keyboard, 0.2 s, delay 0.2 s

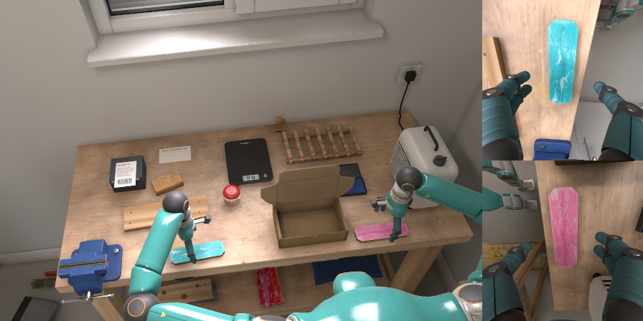R 426 1238 744, -7 100 -1, -12 0 99, 99, tips 0 -59 146, 12 57 146, -12 57 146. L -207 1237 680, 7 100 1, 17 -1 -98, 98, tips 0 58 146, 12 -57 147, -12 -57 147. Base. Camera 2194, -3 77 64, 100 4 0

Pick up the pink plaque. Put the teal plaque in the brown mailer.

R> f14 w2 x31 index 0 -9 0 middle 0 -9 0 L> d2 f15 w1 x29 index 0 8 0 middle 0 8 0
